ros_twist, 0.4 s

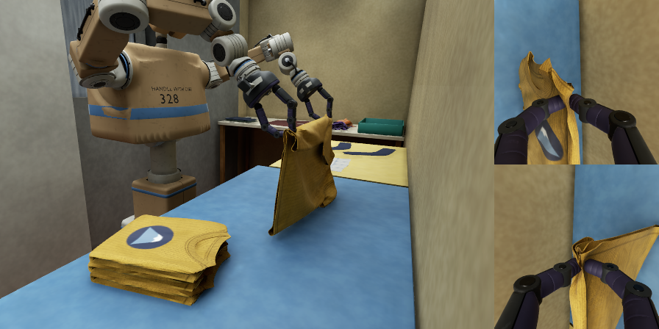R 577 -198 1079, 69 1 -73, -73 -1 -69, 1, tips 0 -2 144, 0 16 145. L 571 222 1079, 69 1 -73, 73 1 69, 0, tips 0 -2 144, 0 -18 144. Base. Camera 797 -833 1169, -44 86 -26, 89 46 2

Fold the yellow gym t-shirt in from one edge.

right_twist: {linear: {x: 0.078, y: 0.002, z: 0.092}, angular: {x: 0.00, y: -0.17, z: 0.00}}
right_gripper: {position: 0.000}
right_thumb: {thumb_x: 0.000, thumb_y: 0.000, thumb_z: 0.000}
right_index: {index_x: 0.000, index_y: 0.000, index_z: 0.000}
left_twist: {linear: {x: 0.078, y: 0.001, z: 0.094}, angular: {x: 0.00, y: -0.17, z: 0.00}}
left_gripper: {position: 0.000}
left_thumb: {thumb_x: 0.000, thumb_y: 0.000, thumb_z: 0.000}
left_index: {index_x: 0.000, index_y: 0.000, index_z: 0.000}
cmd_vel: {linear: {x: 0.000, y: 0.000}, angular: {z: 0.000}}
